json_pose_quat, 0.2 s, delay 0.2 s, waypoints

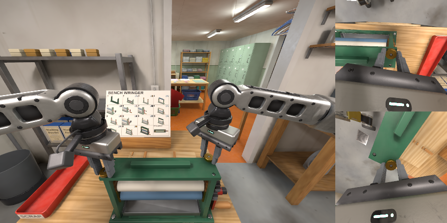R 359 -213 254, 0 0 -100, 87 50 0, 28. L 380 101 255, 0 0 -100, 41 91 0, 29. Base. Head -13 25. Camera 130 -21 537, 88 -21 -42, -23 -97 0
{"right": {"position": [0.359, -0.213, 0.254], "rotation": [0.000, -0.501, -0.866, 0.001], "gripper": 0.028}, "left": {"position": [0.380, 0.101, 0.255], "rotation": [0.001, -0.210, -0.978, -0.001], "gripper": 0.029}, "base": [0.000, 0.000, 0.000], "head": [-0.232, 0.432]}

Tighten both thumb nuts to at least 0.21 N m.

{"right": {"position": [0.360, -0.212, 0.255], "rotation": [0.001, -0.499, -0.867, -0.001], "gripper": 0.040}, "left": {"rotation": [0.000, -0.208, -0.978, 0.000], "gripper": 0.040}, "head": [-0.237, 0.432]}
